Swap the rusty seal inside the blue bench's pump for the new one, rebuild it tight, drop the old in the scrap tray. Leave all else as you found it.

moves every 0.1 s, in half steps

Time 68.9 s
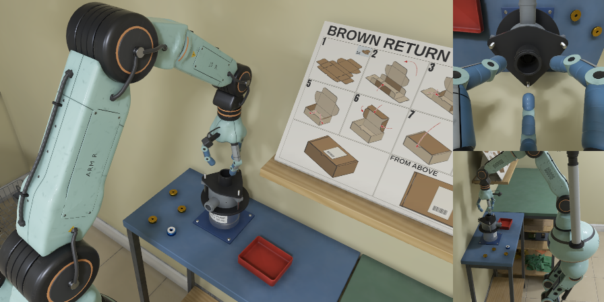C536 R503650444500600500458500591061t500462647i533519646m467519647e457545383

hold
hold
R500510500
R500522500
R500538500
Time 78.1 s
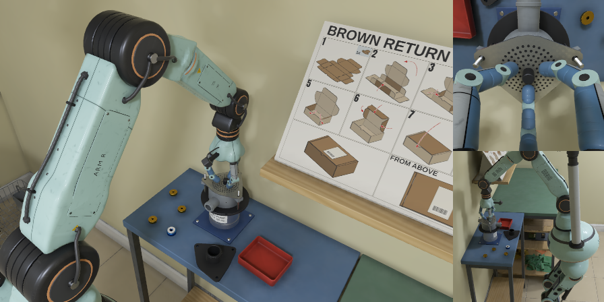C536 R503665444500600500457500591027t500479646i519511647m482511646e461549388

Rt500505500i496497500m504498500
Rt500505500i496497500m504498500
Rt500505500i496497500m504498500
Rt500505500i495497500m504498500
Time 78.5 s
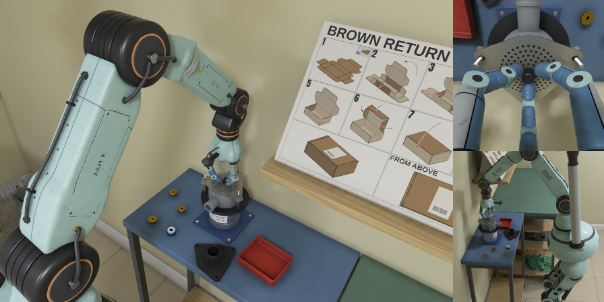C536 R503665444500600500457500591017t500484646i515508647m486508647e461549388

Rt500505500i495497500m504498500
Rt500499500i495497500m500499500
Rt500504498i495497497m505497497
Rt500510494i488493492m512492492
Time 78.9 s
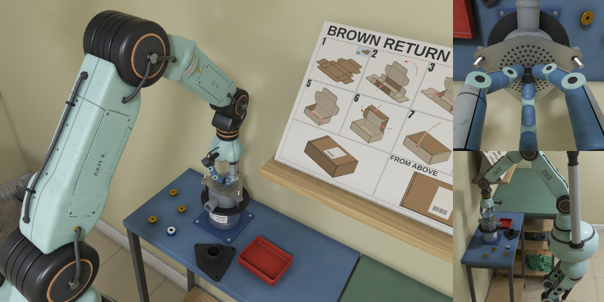C536 R503665444500600500457500591013t500486647i512506647m487507647e461549388

Rt500513494i486492491m515491491
R500498500
R500486500i487493492m514492492
R500470500
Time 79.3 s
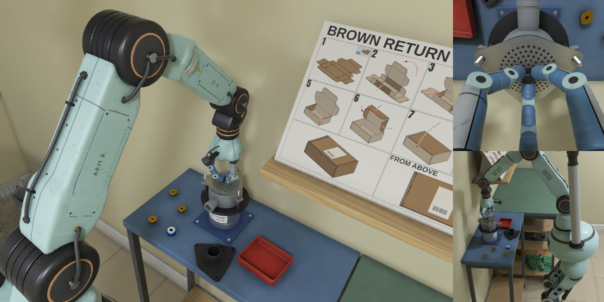C536 R503664444500600500457500591011t500487646i511506646m488507646e460549388

R498444499
R495422504
R487414515i486492491m515491491
R479426529t500513493i484491490m517490490
